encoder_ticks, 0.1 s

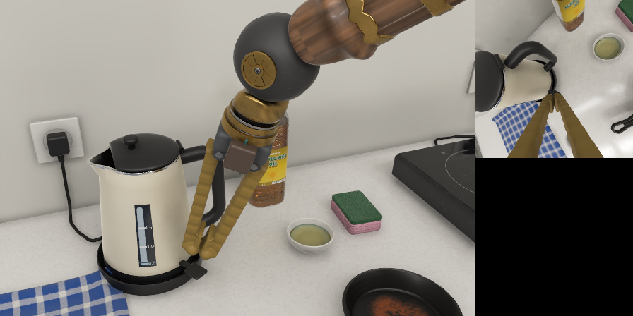R joints -41 15 110 0 35 -112, 636 534 111, 26 22 -94, -41 -85 -32, 0. Camera 85 679 582, 81 -30 -50, -34 -94 0
1582,2220,3301,2046,2444,776,0

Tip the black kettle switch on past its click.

1585,2243,3302,2047,2415,773,0
